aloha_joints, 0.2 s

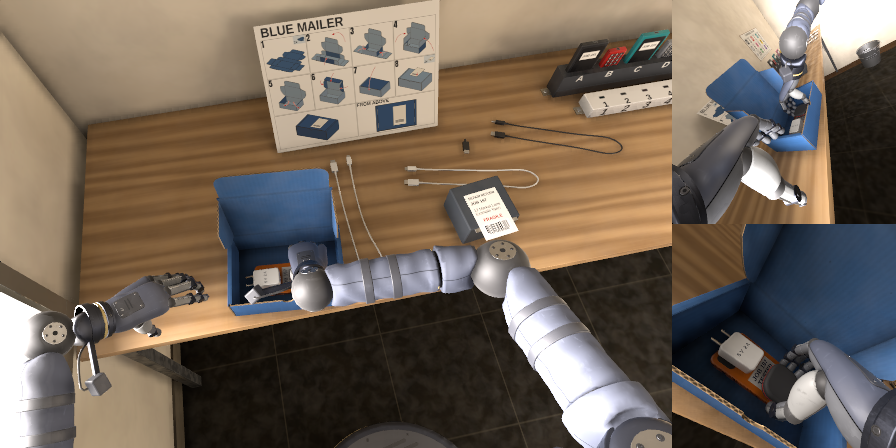R joints 69 9 -89 84 32 -84 90, 575 36 830, 0 0 -100, 98 -19 0, 57, tips 15 9 125, 21 81 126, 4 81 126, -12 75 122, -27 76 110. L joints 44 54 -35 83 109 -75 -63, 549 281 931, 7 -25 -96, -25 93 -26, 94, tips 15 7 124, 21 -102 125, 4 -101 125, -13 -99 122, -27 -98 106. Torso joints 674. Base. Camera 216 93 1777, 42 -16 -89, -37 -93 -1
[0.775, 0.950, -0.607, 1.450, 1.905, -1.313, -1.102, 0.98, 0.015, 0.007, 0.124, 0.021, -0.102, 0.125, 0.004, -0.101, 0.125, -0.013, -0.099, 0.122, -0.027, -0.098, 0.106, 1.204, 0.152, -1.559, 1.471, 0.563, -1.474, 1.579, 0.59, 0.015, 0.009, 0.125, 0.021, 0.081, 0.126, 0.004, 0.081, 0.126, -0.012, 0.075, 0.122, -0.027, 0.076, 0.110, 0.674, 0.000, 0.000, 0.000]

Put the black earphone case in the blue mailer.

[0.761, 0.952, -0.597, 1.466, 1.909, -1.287, -1.088, 1.00, 0.015, 0.013, 0.123, 0.021, -0.106, 0.124, 0.004, -0.106, 0.125, -0.013, -0.106, 0.122, -0.028, -0.105, 0.103, 1.221, 0.149, -1.541, 1.489, 0.579, -1.504, 1.573, 0.71, 0.015, 0.002, 0.124, 0.021, 0.088, 0.126, 0.004, 0.088, 0.126, -0.012, 0.087, 0.122, -0.027, 0.087, 0.110, 0.674, 0.000, 0.000, 0.000]
